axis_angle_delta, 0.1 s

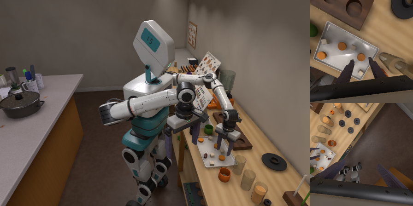R 430 -360 361, 0 0 -100, -42 -91 0, 128. L 547 17 79, 0 0 -100, 95 -30 0, 57. Base. Camera 651 -913 932, -46 73 -51, 85 52 -2

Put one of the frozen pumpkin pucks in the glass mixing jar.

left position: 0.0 0.1 -2.0; rotation: -0.64 0.77 -0.04 0.3
base: 0.0 0.0 0.0
